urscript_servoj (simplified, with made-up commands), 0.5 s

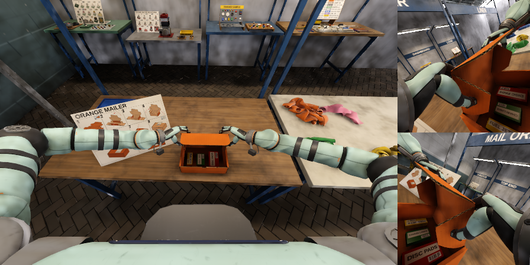R joints 42 61 -69 103 -58 5 143, 452 -122 972, 6 57 -82, 75 51 42, 46, tips 11 10 104, 17 67 105, 3 69 105. L joints 61 56 -92 103 -57 -11 160, 454 65 971, 6 -57 -82, -74 53 -42, 47, tips 11 -10 104, 18 -69 105, 3 -68 105. Torso joints 371. Base. Head 0 50. Camera 82 0 1496, 62 0 -79, 0 -100 0
right: servoj([0.7293, 1.0696, -1.2012, 1.7927, -1.0080, 0.0951, 2.4944])
right: rq_move(110)
right: set_thumb([0.011, 0.010, 0.104])
right: set_index([0.017, 0.067, 0.105])
right: set_middle([0.003, 0.069, 0.105])
left: servoj([1.0612, 0.9735, -1.6059, 1.7899, -0.9969, -0.2006, 2.8009])
left: rq_move(108)
left: set_thumb([0.011, -0.010, 0.104])
left: set_index([0.018, -0.069, 0.105])
left: set_middle([0.003, -0.068, 0.105])
set_torso([0.371])
set_base([0.000, 0.000, 0.0000])
set_head([-0.0007, 0.8807])

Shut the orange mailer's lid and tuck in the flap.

right: servoj([0.2685, 0.9224, -0.8001, 1.8658, -1.2127, 0.1346, 2.1500])
right: rq_move(115)
right: set_thumb([0.012, 0.010, 0.104])
right: set_index([0.017, 0.066, 0.105])
right: set_middle([0.003, 0.068, 0.105])
left: servoj([0.7200, 0.9682, -1.3799, 1.8626, -1.1935, -0.3171, 2.5678])
left: rq_move(113)
left: set_thumb([0.012, -0.011, 0.105])
left: set_index([0.018, -0.068, 0.105])
set_base([0.000, 0.000, 0.0003])
